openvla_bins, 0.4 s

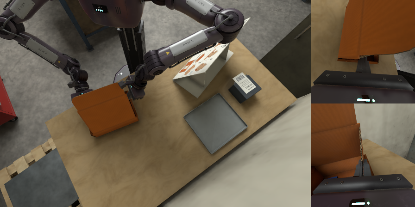R -343 57 816, 25 96 -8, -97 25 0, 2. L -139 -31 821, -46 46 75, -39 -87 30, 0. Base. Camera 1786, 1 -32 -95

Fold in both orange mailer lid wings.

127 128 134 114 132 127 0 137 125 135 128 128 128 1 128 128 128
